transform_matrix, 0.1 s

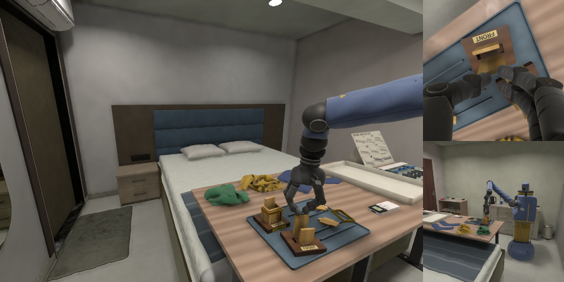R 438 -636 139, 5 -1 -100, 69 72 3, 8, tips 0 -15 172, 15 15 175, -15 18 177. Base. Head -32 13. Camera 129 -53 525, 83 -51 -22, -52 -85 0
matrix: -0.719 0.693 0.048 0.438 0.693 0.720 -0.009 -0.636 -0.041 0.026 -0.999 0.139; gripper: 0.008; thumb: 0.000 -0.015 0.172; index: 0.015 0.015 0.175; middle: -0.015 0.018 0.177
base: 0.000 0.000 0.000
head: -0.552 0.219

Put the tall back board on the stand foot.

matrix: -0.720 0.692 0.053 0.437 0.693 0.721 -0.004 -0.637 -0.041 0.034 -0.999 0.136; gripper: 0.009; thumb: 0.000 -0.016 0.174; index: 0.015 0.016 0.177; middle: -0.015 0.015 0.177
